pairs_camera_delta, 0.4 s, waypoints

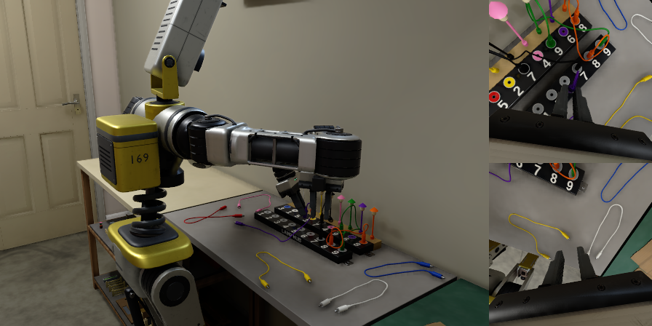R 202 136 1182, 0 96 27, 93 9 -35, 25. L 191 157 1441, 43 90 5, -41 25 -88, 10. Base. Camera 643, -1 -96 -27

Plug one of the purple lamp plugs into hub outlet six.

R: position x=+0 y=+0 z=+0 | L: position x=+17 y=+31 z=+10 rotation rx=-2.2 ry=-9.5 rz=-8.7 grip=-10
